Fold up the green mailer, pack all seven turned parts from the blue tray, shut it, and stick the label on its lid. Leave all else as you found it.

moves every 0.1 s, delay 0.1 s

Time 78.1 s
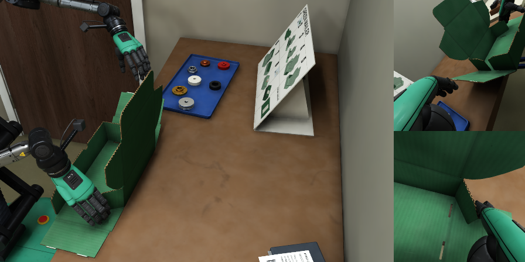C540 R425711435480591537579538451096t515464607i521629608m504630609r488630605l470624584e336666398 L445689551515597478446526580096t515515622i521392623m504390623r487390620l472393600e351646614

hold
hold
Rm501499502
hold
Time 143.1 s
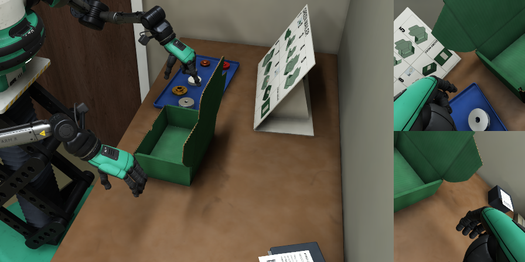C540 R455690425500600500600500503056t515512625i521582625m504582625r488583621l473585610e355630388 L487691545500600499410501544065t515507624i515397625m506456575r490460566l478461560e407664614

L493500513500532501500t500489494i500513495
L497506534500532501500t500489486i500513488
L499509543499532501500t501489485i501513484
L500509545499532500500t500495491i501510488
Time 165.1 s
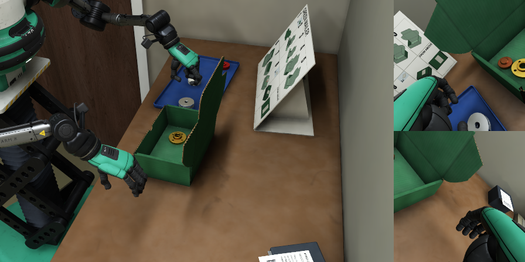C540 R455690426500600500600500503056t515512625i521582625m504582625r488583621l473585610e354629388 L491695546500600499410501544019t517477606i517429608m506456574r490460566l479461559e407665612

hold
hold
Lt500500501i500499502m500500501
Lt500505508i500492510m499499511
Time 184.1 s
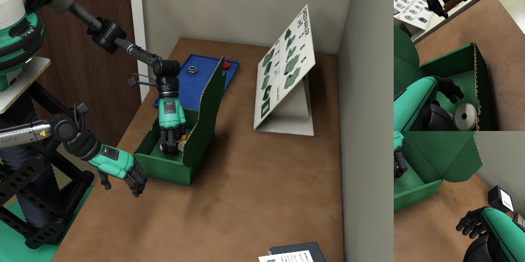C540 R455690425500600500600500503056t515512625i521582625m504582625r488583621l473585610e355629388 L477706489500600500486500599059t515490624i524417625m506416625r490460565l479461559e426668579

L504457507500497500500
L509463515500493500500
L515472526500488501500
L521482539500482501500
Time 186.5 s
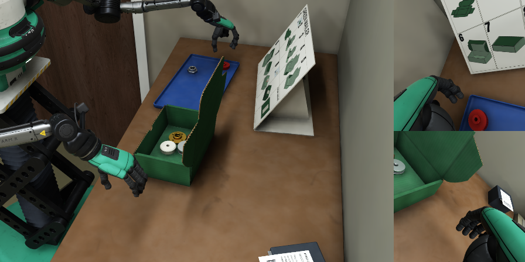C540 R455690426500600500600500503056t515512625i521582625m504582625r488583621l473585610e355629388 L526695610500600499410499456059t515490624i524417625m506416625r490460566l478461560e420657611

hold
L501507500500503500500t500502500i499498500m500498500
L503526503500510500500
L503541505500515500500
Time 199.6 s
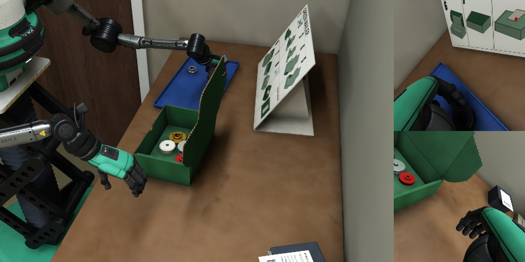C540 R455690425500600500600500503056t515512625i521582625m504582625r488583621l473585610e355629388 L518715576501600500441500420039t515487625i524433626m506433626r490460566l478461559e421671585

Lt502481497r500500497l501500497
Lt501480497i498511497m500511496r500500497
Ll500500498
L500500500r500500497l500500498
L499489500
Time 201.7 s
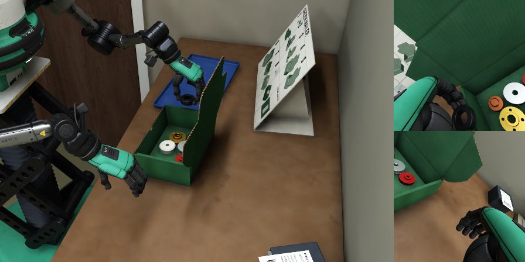C540 R455690425500600500600500503056t515512625i521582625m504582625r488583621l473585610e355629388 L492689510500600501407500536037t515486625i524434626m506434626r490457556l478458551e421672580

L475500444499532501500e511495483
L476502446499530500500
L477504449499529500500
L480511457499524501500
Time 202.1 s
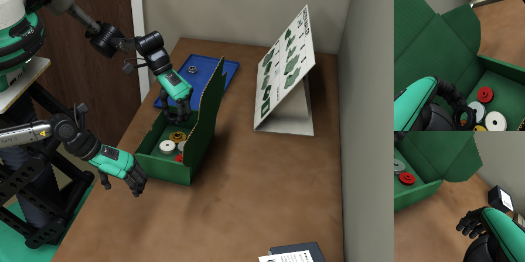C540 R455690425500600500600500503056t515512625i521582625m504582625r488583621l473585610e355630388 L482689487500600501431499573037t515486625i524434626m506434626r490457556l478458551e425670572

L485519467499519501500
L491530479499512500500
L495538489499506500500e498501503
L498542497e498501508
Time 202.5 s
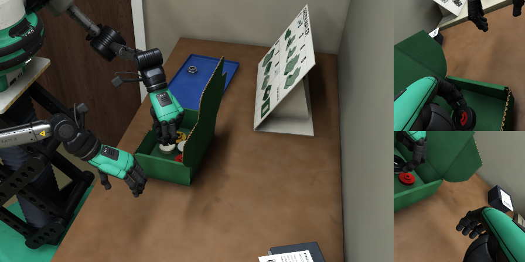C540 R455690425500600500600500503056t515512625i521582625m504582625r488583621l473585610e355629388 L476699475500600501451499587037t515486625i524434626m506434626r490457556l478458551e425670568

L501539501499500500500
L500531501
L500521500
L500511500
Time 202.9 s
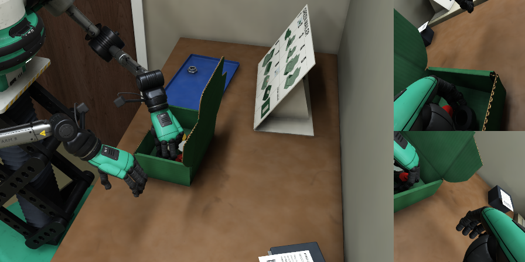C540 R455690425500600500600500503056t515512625i521582625m504582625r488583621l473585610e355629388 L476713475499600500451500587037t515486625i524434626m506434626r490457556l478458551e423672569

hold
L500500501
hold
hold
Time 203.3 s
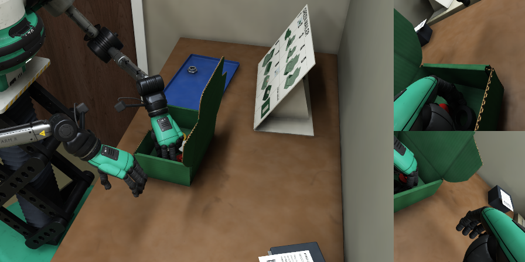C540 R455690425500600500600500503056t515512625i521582625m504582625r488583621l473585610e355629388 L476715475500600500451500587037t515486625i524434626m506434626r490457556l478458551e423672569

hold
Lt500487499i499506499m500506498
Lt500498500i500501500m500501500
Lt500501500i500499500m500499500
Lt500501500i500498500m500498500
Lt500501500i500498500m500498500
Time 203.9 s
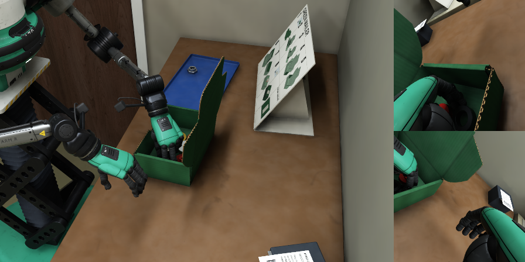C540 R455690425500600500600500503056t515512625i521582625m504582625r488583621l473585610e355629388 L476715475500600500451500587041t515489625i524432626m506432626r490457556l478458551e423672569

Lt500502500i500497500m500497500
Lt500505500i500489500m500489500r500502502l500501502
Lt500503499i499486499m500486499r500501504l500501503
Lt500499500i499488499m501487499r500502507l501502506
Lt500496500i500496500m501494500l500501503
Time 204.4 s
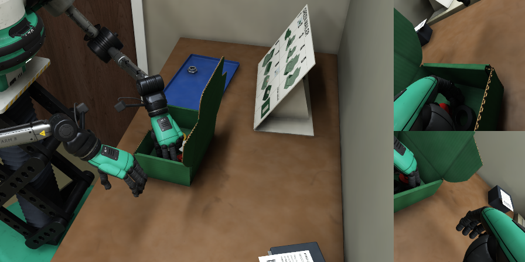C540 R455690425500600500600500503056t515512625i521582625m504582625r488583621l473585610e355629388 L476715475500600500451500587058t515491624i523419625m506419625r490459560l478459554e423672569

Lt500494500i500502500m500502500r500500504l501502503
Lr500500502l501501503
Lt500496500m500504500r500500502l501501503
Lr500500502
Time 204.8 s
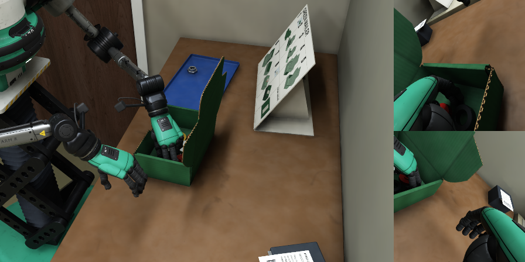C540 R455690425500600500600500503056t515512625i521582625m504582625r488583621l473585610e355629388 L476715475500600500451500587050t515486625i523421625m506421625r490459565l479461559e423672569

Lt500497500r500500502l500500501
Lr500501501
L500499500
L500496500
L500487500
L500471500
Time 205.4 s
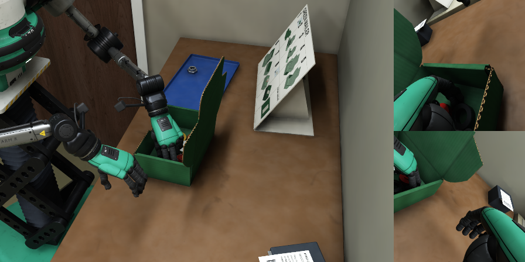C540 R455690425500600500600500503056t515512625i521582625m504582625r488583621l473585610e355629388 L476714475500600500451500587048t515485625i523421625m506422625r490460566l479461559e423672569

L501458501
L502453505500498500500t500501500
L503457513500495500500
L506466526501492500500
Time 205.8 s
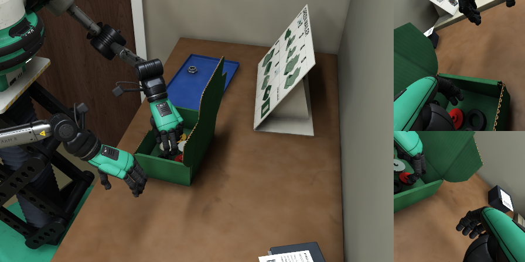C540 R455690425500600500600500503056t515512625i521582625m504582625r488583621l473585610e355629388 L476697476500600500450500586048t515484625i523421625m506422625r490460566l479461559e427669571

L509476540501488500500
L513486554500483501500
L514494564500479501500
L516498570500477500500
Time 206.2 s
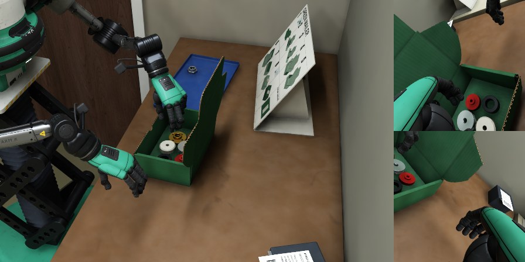C540 R455690425500600500600500503056t515512625i521582625m504582625r488583621l473585610e355629388 L481689494500600499434500575048t515485625i523421625m506422625r490460566l479461559e424669584

L516500572501477500500
L516501572501477500500
L515501572501477500500
L513502572501476501500
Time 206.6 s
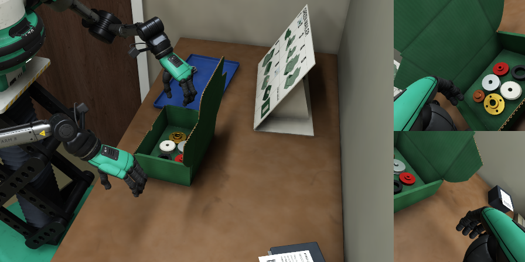C540 R455690425500600500600500503056t515512625i521582625m504582625r488583621l473585610e355629388 L487688523500600499413501549048t515485625i523421625m506422625r490460566l479461559e415667601

L512504573501476501500
L510506573501476500500
L509506573501477500500
L507507573501477500500
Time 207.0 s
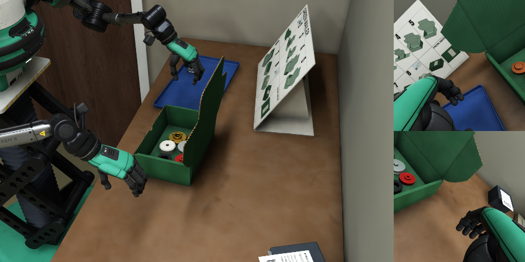C540 R455690425500600500600500503056t515512625i521582625m504582625r488583621l473585610e355629388 L491690552500600499402500518048t515485625i523421625m506422625r490460566l479461559e405663615

L507508574501477500500
L506509574501476500500
L506508574501476500500e482489516
L506508573501476500500
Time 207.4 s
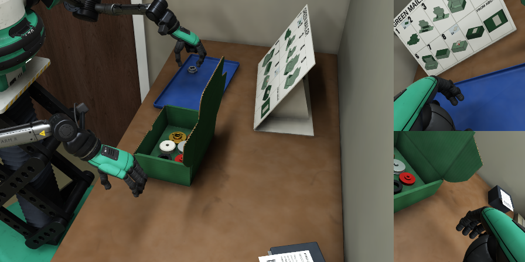C540 R455690425500600500600500503056t515512625i521582625m504582625r488583621l473585610e355629388 L494693582500600499401500485048t515485625i523421625m506422625r490460566l479461559e396659623

L505507563501480500500
L502505536500489500500
hold
L500501501501499500500
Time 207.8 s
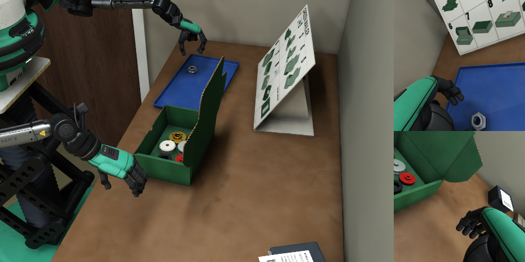C540 R455690426500600500600500503056t515512625i521582625m504582625r488583621l473585610e355629388 L496695603500600499407500464048t515485625i523421625m506422625r490460566l479461559e393658625

L500500500
L500500500
L501508500500502501500t500503500i500498500m500497500
L502527501500506501500
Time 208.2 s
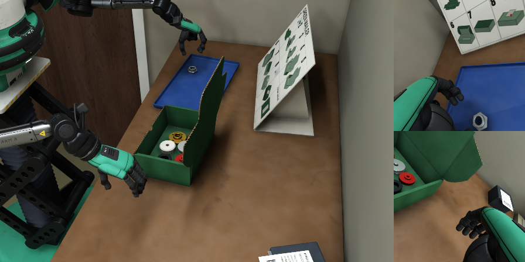C540 R455690425500600500600500503056t515512625i521582625m504582625r488583621l473585610e355629388 L496695603500600500407500463049t515485625i523421625m506422625r490460566l479461559e393658625

L502541501500507500500t500502500m500498500
L501542501500505499500
L500533501500503499500
L499523500
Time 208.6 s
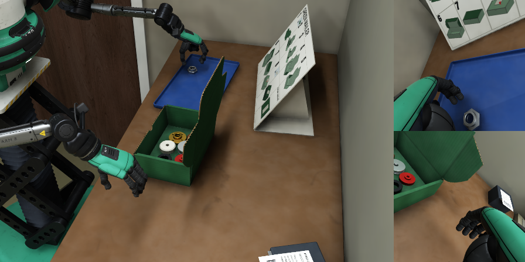C540 R455690425500600500600500503056t515512625i521582625m504582625r488583621l473585610e355629388 L497710603500600500404500471053t515487624i523419625m506419625r490460566l479461559e391661622

L499514500
hold
L500502500
hold
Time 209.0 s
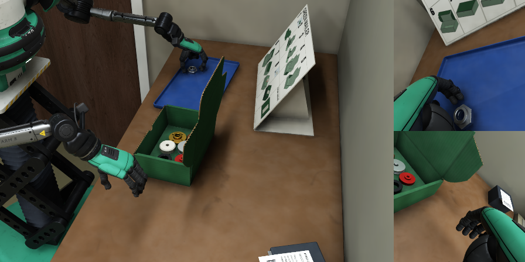C540 R455690425500600500600500503056t515512625i521582625m504582625r488583621l473585610e355629388 L496715603500600500404500471053t515487624i523419625m506419625r490460566l479461559e391662621

hold
Lt500495500i500504500m500504500
Li500505500
Lt500495500m500505500
Lt500495500i500505500m500504500
Li500504500m500504500
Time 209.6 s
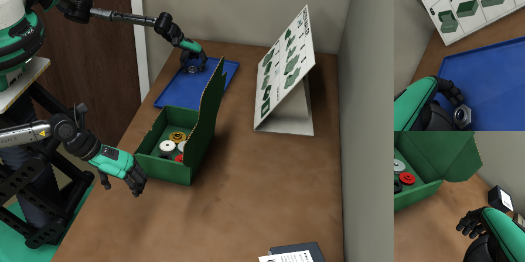C540 R455690425500600500600500503056t515512625i521582625m504582625r488583621l473585610e355629388 L496715603500600500404500471046t515484625i523423625m506424625r490460566l479461559e391662621

Lt500495499i500504500m500504500
Li500504500m500504500
Lt500495500i500504500m500504500
Lt500501500i500504500m500504500
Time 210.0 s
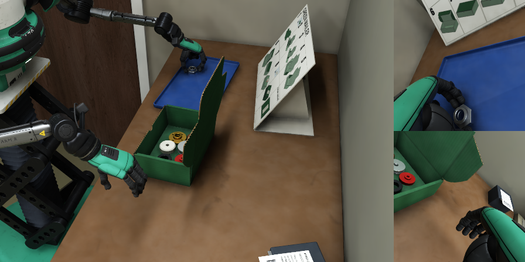C540 R455690425500600500600500503056t515512625i521582625m504582625r488583621l473585610e355629388 L497715603500600500404500471036t515480624i523428625m506429625r490460566l479461559e391662621

Li500504500m500504500
Lt500499500i501500500m500501500
Lt501490499i500502500m500501500r500500499l500500499
Lt501483497i499505499m500504498r500500497l500500498
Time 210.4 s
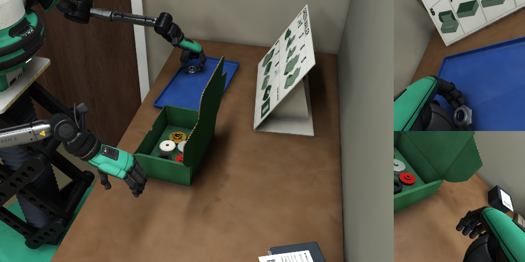C540 R455690425500600500600500503056t515512625i521582625m504582625r488583621l473585610e355629388 L497715603501600500404501471034t515479624i524430625m506431625r490460566l479461559e391662621

Lt502482496i499507498m500507497l501500497
Lt501484496i499508498r500500497
Lt501484496i499509498m499509497r500500497l501499497
Lr500500497
Lr500500497l500500498
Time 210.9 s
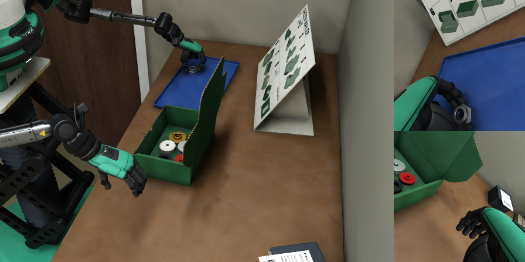C540 R455690425500600500600500503056t515512625i521582625m504582625r488583621l473585610e355629388 L497715603501600500404501471031t515477624i524430625m506431625r490460561l479461555e391662621

L500495501r500500497l500500498
L500481500
L500466495
L499459483500502500500r499499498l500499499e507489508
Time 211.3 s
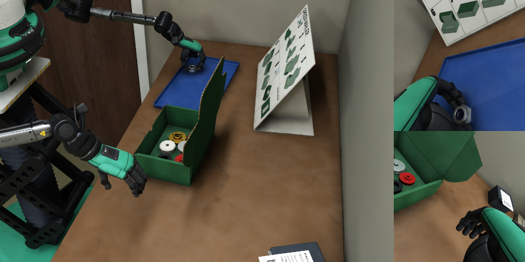C540 R455690426500600500600500503056t515512625i521582625m504582625r488583621l473585610e355629388 L496711603500600500404500471031t515477624i523430625m506431625r491460558l479460553e391661623

L498462468500504499500
L496473450500506499500
L494483438500508499500r500498499l500499499
L494487434500508498500
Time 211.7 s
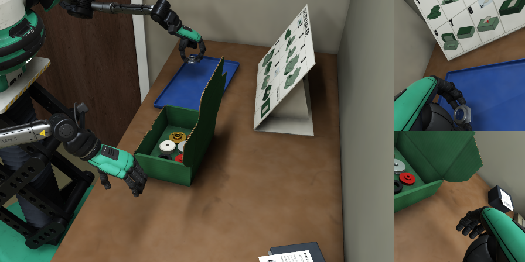C540 R455690425500600500600500503056t515512625i521582625m504582625r488583621l473585610e354630388 L495698588502600500403502477031t515477624i523430625m506431625r490459557l478459552e396661621

L494487433499508498500
L493488433499509498500
L493488433500509498500
L493489434500508498500
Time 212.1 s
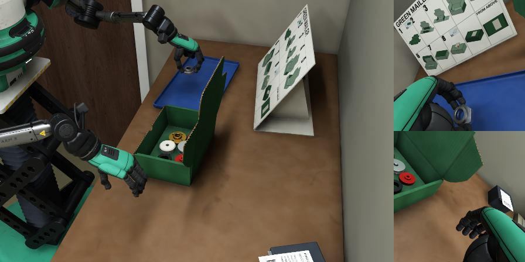C540 R455690425500600500600500503056t515512625i521582625m504582625r488583621l473585610e355630388 L493693560505600500401505489031t515477624i523430625m506431625r490458556l478459551e404667611

L493490433499508498500
L492493433499509498500
L492495433499509498500e520508462
L491497433500508498500e519506460
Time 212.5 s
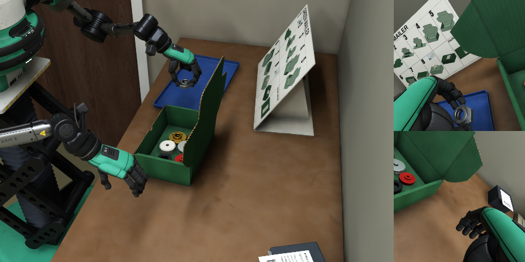C540 R455690425500600500600500503056t515512625i521582625m504582625r488583621l473585610e355630388 L490689533508600499400508501031t515477624i523430625m506431625r490458556l478459551e413672596

L491499433500508498500e517505458
L490500433499509498500
L490500433499509498500
L490500433499508498500
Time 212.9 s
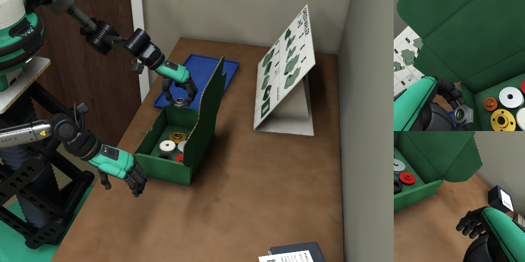C540 R455690425500600500600500503056t515512625i521582625m504582625r488583621l473585610e355629388 L486689505510599498401510513031t515477624i523430625m506431625r490458556l478459551e419674578

L490500434500508498500e517491461
L491502437500508497500e518487464
L493506443499507497500e511489466
L495515453499506499500
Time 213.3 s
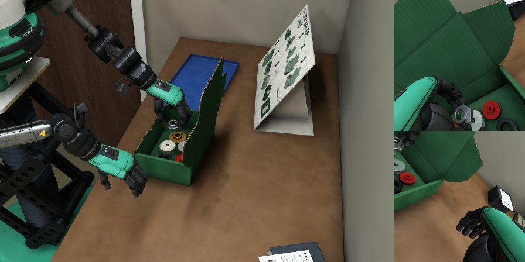C540 R455690425500600500600500503056t515512625i521582625m504582625r488583621l473585610e355629388 L483690478513599497404513524031t515477624i523430625m506431625r490458556l478459551e425670561

L498524466499504499500t500484496i499509498r500499499
L502534481499502499500
L504541491499501500500
L506542498
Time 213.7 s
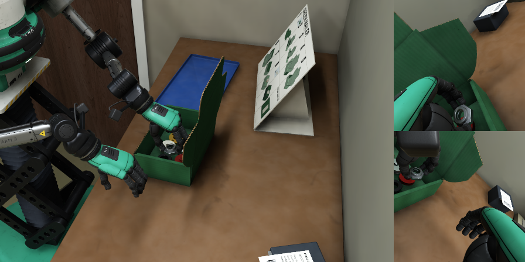C540 R455690425500600500600500503056t515512625i521582625m504582625r488583621l473585610e355629388 L482700465514599496405515529031t514477624i523431625m506431625r490457556l478459551e423670554

L505536500
L504527501
L502518501
hold
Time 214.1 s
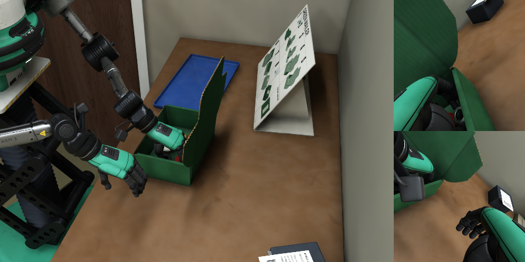C540 R455690425500600500600500503056t515512625i521582625m504582625r488583621l473585610e355629388 L484713464513599496405514529031t514477624i523431625m506431625r490457556l478459551e421672553

L500502501
hold
hold
L500500500
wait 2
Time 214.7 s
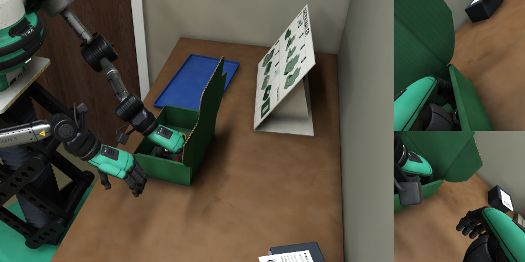C540 R455690425500600500600500503056t515512625i521582625m504582625r488583621l473585610e355629388 L484714464513599495405514529031t513477624i523431625m506431625r490457556l478459551e421672553

hold
Lt502488498i499506499m500506499
L500501501t501497500i500502500m500502500
L500502501t500501500i500499500m500499500
L500502501t500502500i500499500
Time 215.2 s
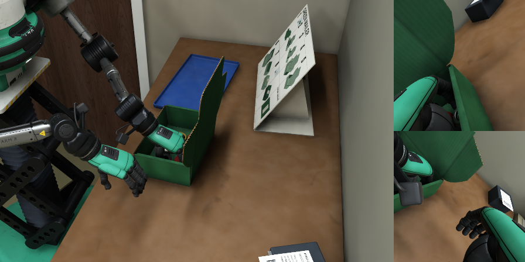C540 R455690425500600500600500503056t515512625i521582625m504582625r488583621l473585610e355629388 L484714464514599495405514529032t514477624i523430626m506430626r490457556l478459551e421672553

Lt500502500i500499500m500499499
L500502501t500503500i500498499m500498499
Lt500508500i500494499m500493499r500501502l500501501
Lt501511500i500493500m500492500r500502504l500501503
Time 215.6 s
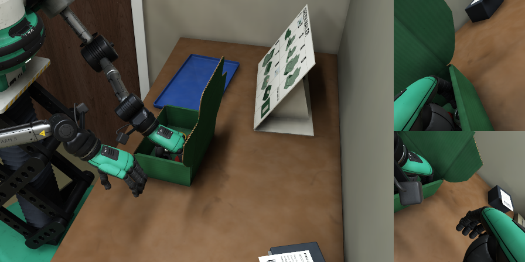C540 R455690425500600500600500503056t515512625i521582625m504582625r488583621l473585610e355629388 L484714464513599495405514529035t514478624i523428625m506428625r490457556l478459551e421672553

Lt501512501m500495501
Lt501511501r500501506l501501505
Lt501510501
L499501501l500500503
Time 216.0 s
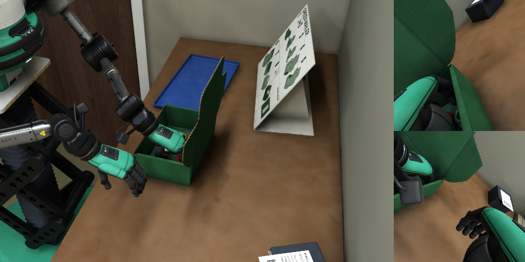C540 R455690425500600500600500503056t515512625i521582625m504582625r488583621l473585610e355629388 L485714464514599495405514529048t515485624i523421625m506421625r490459562l478460556e421672553

L498496501t501508501r500500502l500500502
L496483502r500500502l500500502
L495467502t500499500r500500502
L495456503t500494500
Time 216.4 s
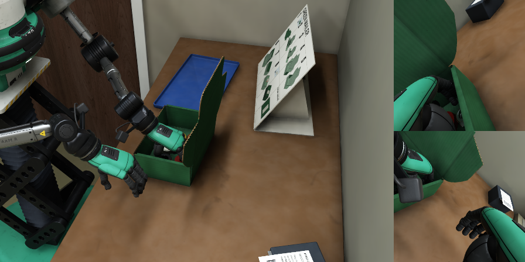C540 R455690425500600500600500503056t515512625i521582625m504582625r488583621l473585610e355629388 L484710465513599495405514529056t516493625i523421625m506421626r490459565l478460559e421672554

L495454505t499494500l501501501
L496458513501501501500t499496500
L498465522501503502500e510496518
L501474536501504503500e509497529
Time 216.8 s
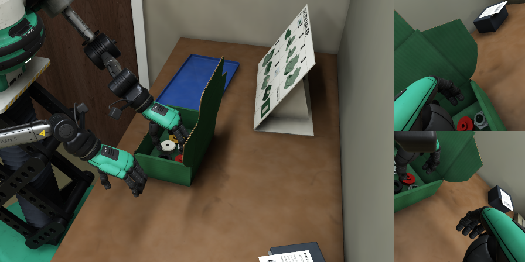C540 R455690425500600500600500503056t515512625i521582625m504582625r488583621l473585610e355629388 L482692469513599495406514530050t515487625i523421625m506421626r490459566l479461560e424670558

L503480546502505504500
L505485553502506505500
L506487555502506505500
L506489556502506505500
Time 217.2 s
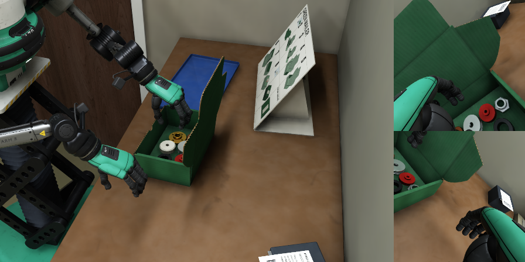C540 R455690425500600500600500503056t515512625i521582625m504582625r488583621l473585610e355629388 L483684488508600496407509537050t515486625i523421625m506421626r490459566l479461560e425670574

L506488556502506505500
L505489556502507505500
L505489551502506504500
L503493532502504503500
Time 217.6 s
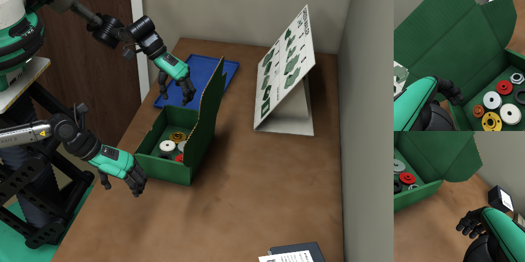C540 R455690425500600500600500503056t515512625i521582625m504582625r488583621l473585610e355629388 L484680510502600499411502545050t515486625i523421625m506421626r490459566l479461560e423667591

L502497512
hold
hold
hold
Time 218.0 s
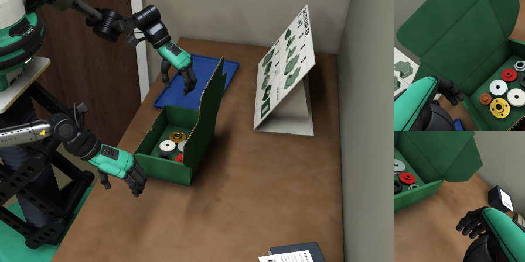C540 R455690425500600500600500503056t515512625i521582625m504582625r488583621l473585610e355629388 L485679516500600500412500547050t515486625i523421625m506421626r490459566l479461560e423666593

hold
B500505495
B499515482
B498526469
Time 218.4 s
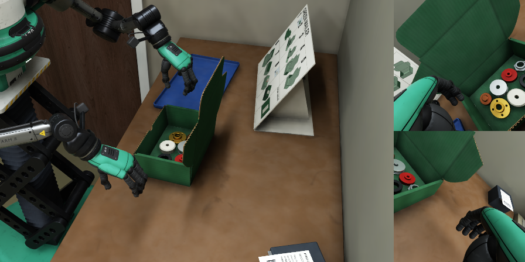C540 R454690425500600500600500502056t515512625i521582625m504582625r488583621l473585610e352629391 L485679515500600500412500548050t515486625i523421625m506421626r490459566l479461560e425666594

B497530465
B498524472
B499512486
hold
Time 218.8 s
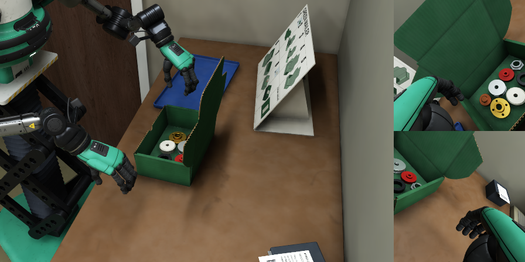C540 R448689430500600499600500493056t515512625i521582625m504582625r488583621l473585610e344629401 L487679517500600499417500555050t515486625i523421625m506421626r490459566l479461560e432666598

L499500493
hold
hold
hold
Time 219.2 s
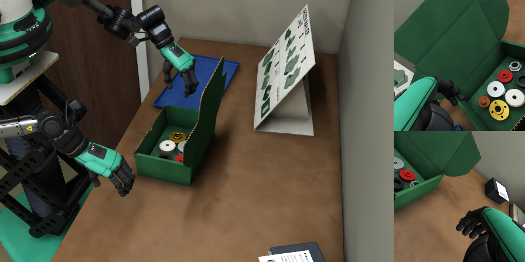C540 R448690427500600500600500493056t515512625i521582625m504582625r488583621l473585610e344629401 L486679514500600500417500556050t515486625i523421625m506421626r490459566l479461560e432666598

hold
hold
Ri500499500r500499500l499501500 L500496498500499500500m500501500
Rt500505500i500495500m500494500r500494500l499495500 L503476498500495500500t500495500i500505500m500505500
